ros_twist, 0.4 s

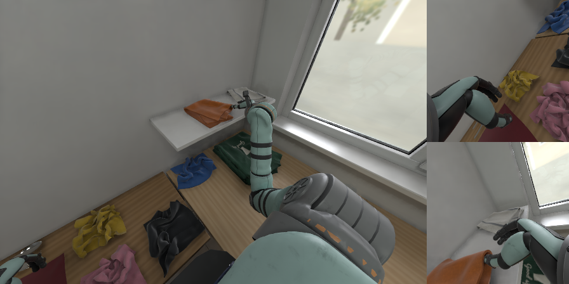R 448 -518 1244, 94 8 -34, 8 -100 -3, 32, tips 13 17 105, 18 62 105, 3 62 105. L 373 242 1054, 0 0 -100, -98 20 0, 36, tips 13 -15 104, 17 -64 105, 3 -63 105. Base. Head -40 40. Camera 64 -55 1533, 58 -49 -65, -64 -77 1

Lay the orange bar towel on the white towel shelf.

right_twist: {linear: {x: -0.092, y: 0.013, z: 0.013}, angular: {x: -0.20, y: 0.03, z: 0.07}}
right_gripper: {position: 0.033}
right_thumb: {thumb_x: 0.000, thumb_y: 0.000, thumb_z: 0.000}
right_index: {index_x: 0.000, index_y: 0.000, index_z: 0.000}
right_middle: {middle_x: 0.000, middle_y: 0.000, middle_z: 0.000}
left_twist: {linear: {x: 0.000, y: 0.000, z: 0.000}, angular: {x: 0.00, y: 0.00, z: 0.00}}
left_gripper: {position: 0.036}
left_thumb: {thumb_x: 0.000, thumb_y: 0.000, thumb_z: 0.000}
left_index: {index_x: 0.000, index_y: 0.000, index_z: 0.000}
left_middle: {middle_x: 0.000, middle_y: 0.000, middle_z: 0.000}
cmd_vel: {linear: {x: 0.000, y: 0.000}, angular: {z: 0.000}}
head: {pan: 0.00, tilt: 0.00}
